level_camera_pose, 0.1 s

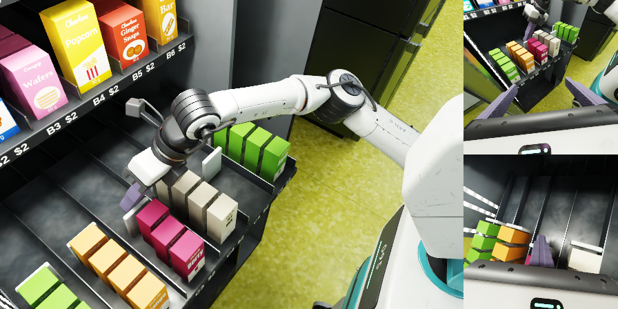R -169 590 350, -52 85 -11, 44 38 82, 0. L -3 509 0, -17 62 76, 96 -9 28, 128. Camera 675, 4 77 63, 100 -5 0
R458647337448585489544538582000 L499627250483562576596491528128

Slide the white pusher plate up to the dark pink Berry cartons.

R460648335451586486544538581000
